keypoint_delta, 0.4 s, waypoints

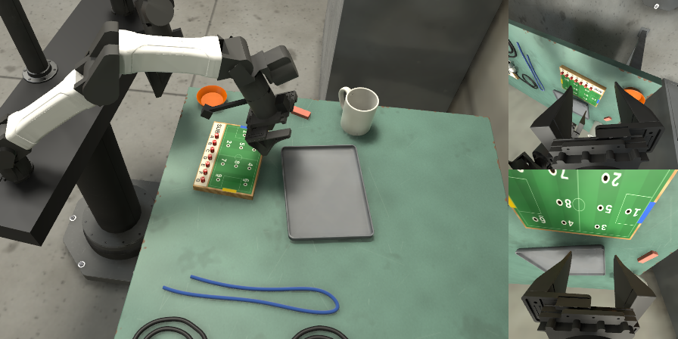R 34 847 689, 43 90 -9, 18 1 98, 75. L -217 783 791, 26 87 -42, -12 46 88, 75. Camera 1714, 1 81 58, 100 -1 0

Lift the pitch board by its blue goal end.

R517529500496501500496503500 L492520501508496481516480491
